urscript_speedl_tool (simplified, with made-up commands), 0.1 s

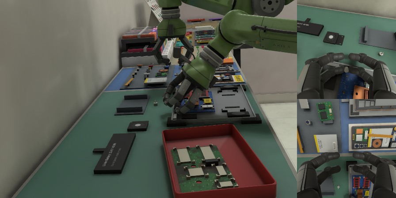R 63 249 1197, 0 100 0, 99 0 -12, 28, tips 19 -22 131, 18 22 131, -18 22 131, -18 -22 130. L 29 300 901, -68 73 -5, -8 0 100, 8, tips 18 11 130, 18 -12 130, -18 -12 130, -18 13 130. Base. Camera 324, -2 29 96, 100 8 0

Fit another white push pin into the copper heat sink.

right: speedl(in_tool([0.000, 0.000, 0.000, 0.00, 0.00, 0.00]), a=5)
right: rq_move(200)
right: set_thumb([0.000, 0.000, 0.000])
right: set_index([0.000, 0.000, 0.000])
right: set_middle([0.000, 0.000, 0.000])
right: set_ring([0.000, 0.000, 0.000])
left: speedl(in_tool([0.000, 0.000, 0.000, 0.00, 0.00, 0.00]), a=5)
left: rq_move(254)
left: set_thumb([0.000, -0.018, 0.000])
left: set_index([0.000, 0.013, -0.001])
left: set_middle([0.000, -0.042, 0.011])
left: set_ring([0.000, 0.052, 0.002])
set_base([0.000, 0.000, 0.00])
